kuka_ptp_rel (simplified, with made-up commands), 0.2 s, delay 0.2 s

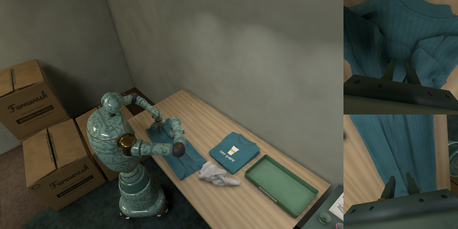R joints 88 43 -94 111 112 -100 13, 436 -174 140, -1 1 -100, -100 6 1, 30. L joints 73 31 -97 102 93 -92 9, 415 121 22, -1 1 -100, 100 -6 -1, 28. Torso joints 345. Base. Camera -13 -1184 1428, 30 68 -67, 85 -51 -14

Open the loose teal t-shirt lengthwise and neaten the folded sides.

L: PTP_REL {A1 -0.04, A2 -0.01, A3 0.01, A4 -0.13, A5 -0.03, A6 0.07, A7 -0.13}
